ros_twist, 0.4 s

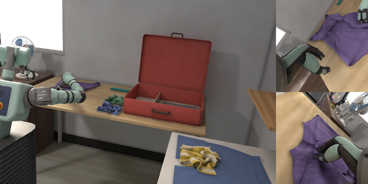R 648 -48 19, 0 0 -100, 42 91 0, 7, tips 13 30 104, 18 50 105, 3 50 105. L 642 224 123, 0 0 -100, -97 25 0, 35, tips 12 -16 104, 18 -63 105, 3 -63 105. Base. Camera -1122 -1122 748, 93 22 -31, 26 -96 8

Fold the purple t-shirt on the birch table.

right_twist: {linear: {x: 0.000, y: 0.000, z: 0.000}, angular: {x: 0.00, y: 0.00, z: 0.00}}
right_gripper: {position: 0.016}
right_thumb: {thumb_x: 0.000, thumb_y: -0.005, thumb_z: -0.001}
right_index: {index_x: -0.001, index_y: 0.012, index_z: -0.002}
right_middle: {middle_x: 0.000, middle_y: 0.010, middle_z: -0.002}
left_twist: {linear: {x: 0.000, y: 0.000, z: 0.000}, angular: {x: 0.00, y: 0.00, z: 0.00}}
left_gripper: {position: 0.035}
left_thumb: {thumb_x: 0.000, thumb_y: 0.000, thumb_z: 0.000}
left_index: {index_x: 0.000, index_y: 0.000, index_z: 0.000}
left_middle: {middle_x: 0.000, middle_y: 0.000, middle_z: 0.000}
cmd_vel: {linear: {x: 0.000, y: 0.000}, angular: {z: 0.000}}
